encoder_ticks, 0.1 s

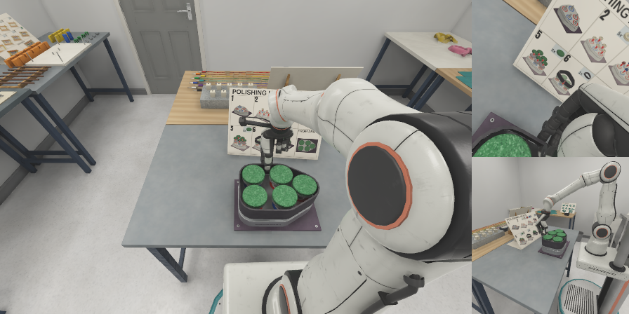R joints -2 0 121 -19 50 -2, 506 21 119, -36 1 -93, 93 -11 -36, 1, tips 21 53 177, 33 74 178, 9 76 177, -14 61 80, -31 59 73. Torso joints 528. Base. Camera 20 154 713, 66 -2 -75, -3 -100 0
2030,2052,3426,1837,2620,2022,1,21,53,177,33,74,178,9,76,177,-14,61,80,-31,59,73,528,0,0,2048

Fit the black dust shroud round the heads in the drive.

2030,2062,3432,1839,2603,2030,0,27,76,168,30,60,172,8,69,173,-14,61,80,-30,59,73,528,0,0,2048
